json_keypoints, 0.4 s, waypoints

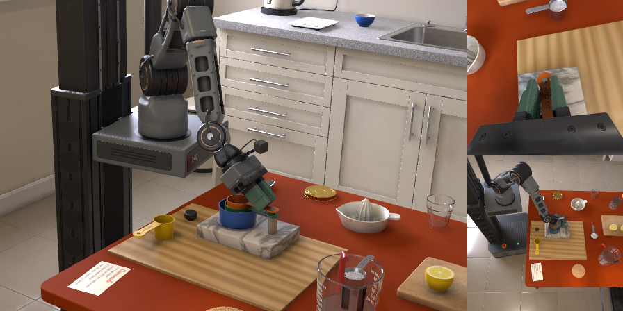R 476 -307 112, 75 -13 -64, -16 -99 0, 18. Base. Camera 997 -1848 818, -34 87 -35, 93 38 4
{"arm": {"points": [386.0, -291.5, 189.7, 479.6, -287.9, 112.3, 473.3, -325.8, 112.5]}, "base": [0.0, 0.0, 0.000]}

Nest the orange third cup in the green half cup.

{"arm": {"points": [386.1, -291.6, 185.4, 479.2, -290.7, 108.0, 473.8, -323.2, 108.1]}, "base": [0.1, 0.0, -0.001]}
